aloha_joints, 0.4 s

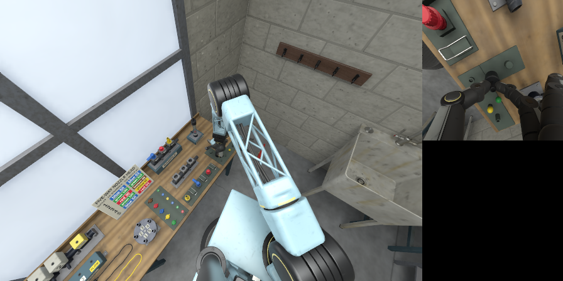R joints -49 72 -7 96 36 11 -38, 524 439 70, 3 4 -100, 66 75 5, 6, tips 0 -16 175, 30 116 164, 0 14 177, -30 116 164. Torso joints 855. Base. Head 27 59. Camera 1 234 1171, 46 23 -86, 45 -89 0
[-0.850, 1.262, -0.117, 1.678, 0.637, 0.192, -0.657, 0.04, 0.000, -0.016, 0.175, 0.030, 0.116, 0.164, 0.000, 0.014, 0.177, -0.030, 0.116, 0.164, 0.855, 0.000, 0.000, 0.000, 0.464, 1.031]

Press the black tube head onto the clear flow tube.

[-0.877, 1.151, -0.149, 1.748, 0.618, 0.241, -0.631, 0.00, 0.000, 0.018, 0.155, 0.030, 0.109, 0.170, 0.000, -0.036, 0.142, -0.030, 0.109, 0.170, 0.855, 0.000, 0.000, 0.000, 0.462, 1.031]
